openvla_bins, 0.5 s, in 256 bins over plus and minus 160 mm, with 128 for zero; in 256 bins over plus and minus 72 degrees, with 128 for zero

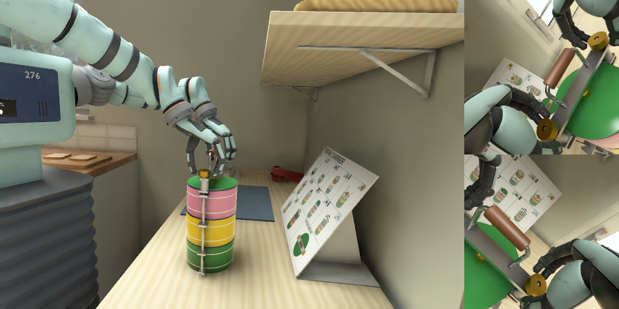R -61 35 563, -4 98 18, 97 8 -21, 32, tips 12 17 105, 20 61 105, 5 62 105. L -37 10 701, -4 98 19, -88 -13 46, 31, tips 12 -18 104, 20 -61 105, 6 -61 105. Base. Camera 1259, 4 -98 -19

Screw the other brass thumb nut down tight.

129 128 129 130 88 121 101 128 128 128 128 128 128 128 128 128 129 128 129 128 128 128 98 128 128 128 128 128 128 128 128 128 128 128 128
